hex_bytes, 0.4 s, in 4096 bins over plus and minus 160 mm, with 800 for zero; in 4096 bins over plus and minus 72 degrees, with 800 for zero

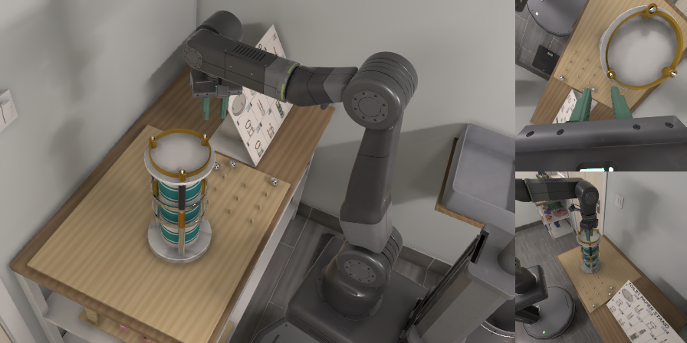R -5 861 888, 0 100 0, -97 0 -24, 30. Base. Camera 2066, 9 76 64, 99 -11 0

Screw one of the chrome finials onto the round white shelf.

45D690AE97FD7FE479A9E800800800
